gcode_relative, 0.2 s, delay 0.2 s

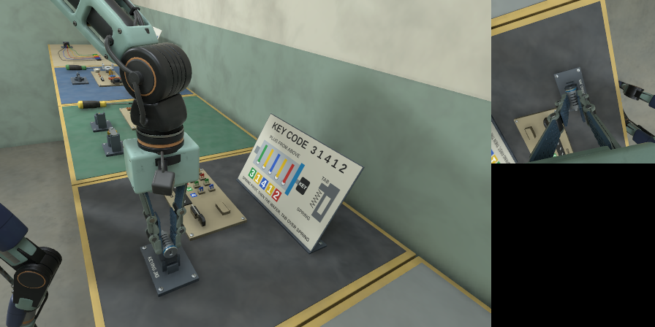R 604 -155 67, 0 0 -100, -87 -49 0, 19. Camera 698 -536 437, 7 87 -49, 100 -3 9

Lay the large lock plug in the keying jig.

G91 G1 X1.1 Y-0.4 Z-4.0 A-0.4 B0.3 C0.0 S0.2
